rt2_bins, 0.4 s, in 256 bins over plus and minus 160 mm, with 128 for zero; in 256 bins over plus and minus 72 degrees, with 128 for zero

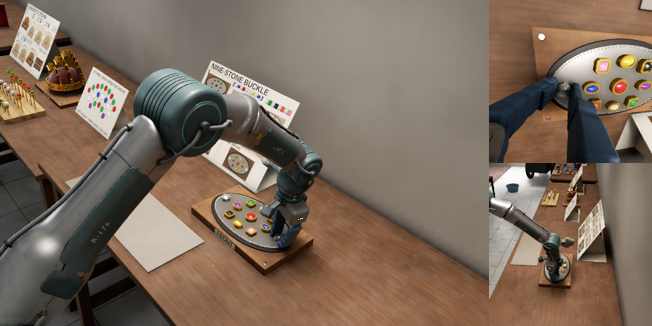R 676 -79 50, 9 15 -98, 45 88 18, 23. Base. Camera -77 -452 785, 71 46 -54, 58 -81 7

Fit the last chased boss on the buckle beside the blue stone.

0 132 122 128 129 128 44 221 128 128 128
